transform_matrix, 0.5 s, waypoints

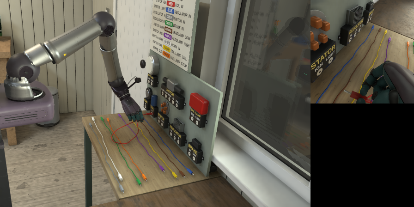R 584 33 61, 38 0 -93, -4 -100 -2, 0, tips 18 34 106, 19 55 109, 7 45 63, -10 43 56, -22 42 51. Base. Camera -78 -1161 742, 49 78 -39, 86 -50 7
matrix: 0.926 -0.042 0.376 0.584 -0.047 -0.999 0.003 0.033 0.375 -0.021 -0.927 0.061; gripper: 0.000; thumb: 0.018 0.034 0.106; index: 0.019 0.055 0.109; middle: 0.007 0.045 0.063; ring: -0.010 0.043 0.056; little: -0.022 0.042 0.051
base: 0.000 0.000 0.000

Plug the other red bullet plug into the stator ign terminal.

matrix: 0.907 -0.202 0.370 0.629 -0.201 -0.979 -0.042 0.013 0.371 -0.036 -0.928 0.045; thumb: 0.018 0.040 0.103; index: 0.020 0.048 0.104; ring: -0.010 0.043 0.057; little: -0.022 0.042 0.050
